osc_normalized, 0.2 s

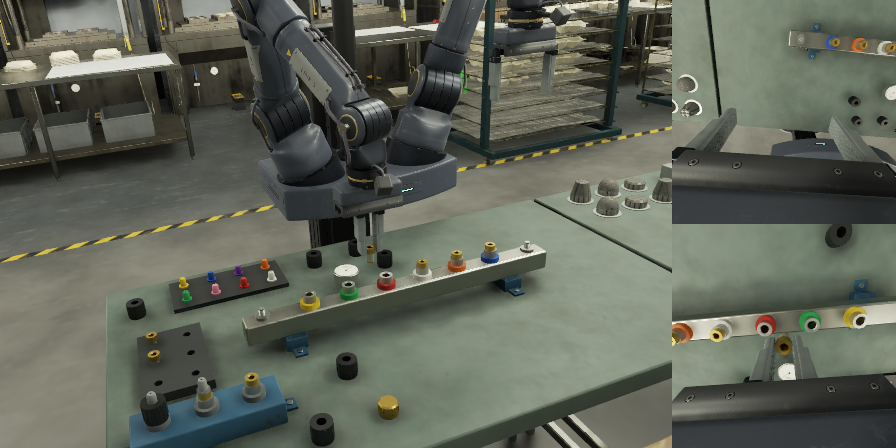R 499 -175 978, 0 0 -100, -1 -100 0, 19. L 395 207 1185, 0 0 -100, 0 -100 0, 110. Base. Camera 1341 -522 1437, -86 29 -41, 35 93 -7

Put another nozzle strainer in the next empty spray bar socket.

[-0.011, 0.113, -0.013, 0.000, 0.000, 0.000, 0.81, 0.000, 0.000, 0.000, 0.000, 0.000, 0.000, -1.00, 0.000, 0.000, 0.000]
